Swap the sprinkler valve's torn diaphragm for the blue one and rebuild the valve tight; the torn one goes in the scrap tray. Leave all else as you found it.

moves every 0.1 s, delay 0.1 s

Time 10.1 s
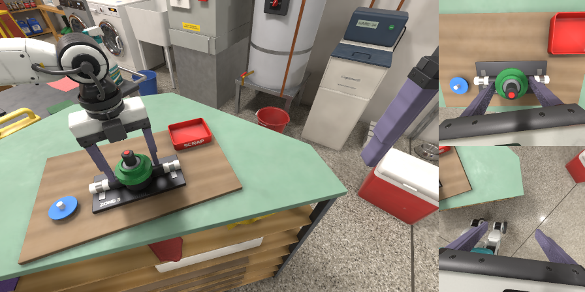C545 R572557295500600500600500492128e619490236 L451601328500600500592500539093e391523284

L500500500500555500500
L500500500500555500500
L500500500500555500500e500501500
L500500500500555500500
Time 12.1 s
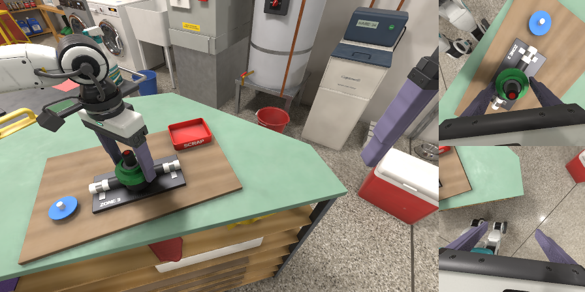C545 R572557295500600500600500492128e619490236 L451601328501600500414501552093e390530285

hold
hold
hold
L500500500500494500500
L500500500500474500500e501496500
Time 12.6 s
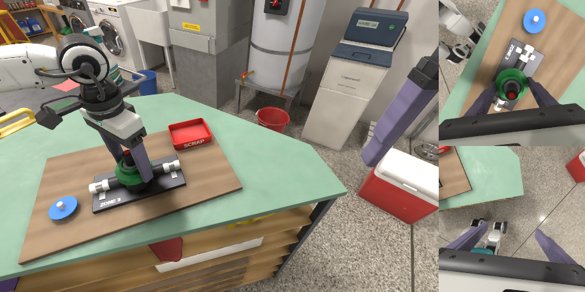C545 R572557295500600500600500492128e619490236 L451601328500600500416500555083e390530285

L500499500500455500500
L501499500500446500500
L501499500500445500500
L501499500500445500500e501495500
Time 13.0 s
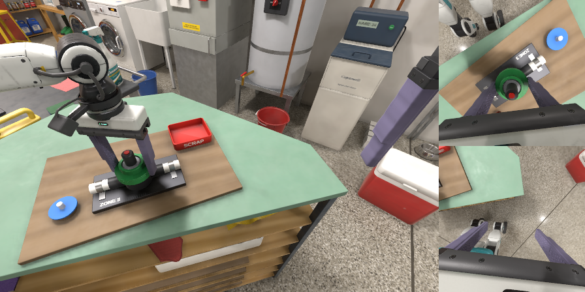C545 R572557295500600500600500492128e619490236 L451601328500600500400500501083e390529285

L501499500500445500500
L501499500500445500500
L501499500500445500500
L501499500500445500500e502494500
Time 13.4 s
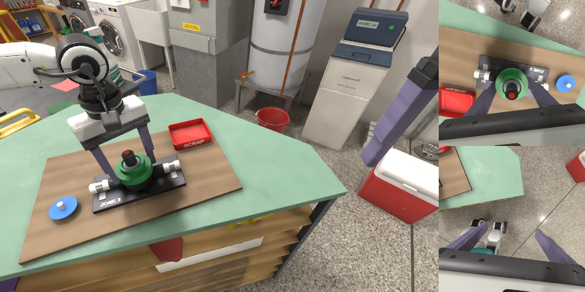C545 R572557295500600500600500492128e619490236 L451601328500600500432500426083e390528284

L501499500500444500500
L501499500500444500500
L501499500500445500500
L501499500500445500500e501495500
